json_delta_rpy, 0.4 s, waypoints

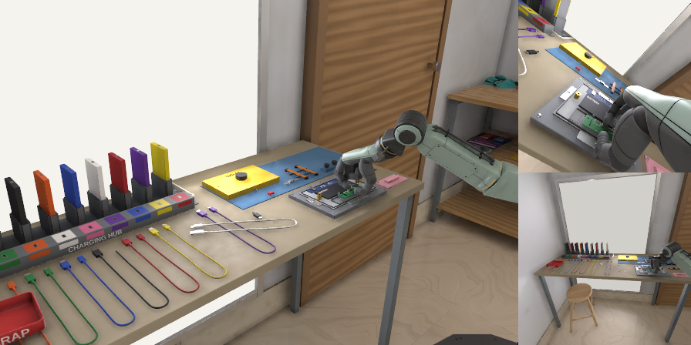R 484 -182 828, 5 -6 -100, 63 -77 8, 9, tips 22 36 129, 24 73 131, 8 55 76, -14 52 68. Base. Camera 767 991 1388, -2 -92 -39, -100 1 1

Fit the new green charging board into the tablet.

{"arm": {"position": {"x": 0.6, "y": 0.9, "z": -4.1}, "rotation": {"roll": 0.2, "pitch": -0.2, "yaw": 0.1}, "grip": 0.00, "thumb": {"thumb_x": 0.3, "thumb_y": 5.1, "thumb_z": -2.5}, "index": {"index_x": 1.0, "index_y": -5.8, "index_z": -2.5}, "middle": {"middle_x": 0.0, "middle_y": -0.8, "middle_z": 0.5}, "ring": {"ring_x": 0.0, "ring_y": 0.1, "ring_z": 0.0}}}
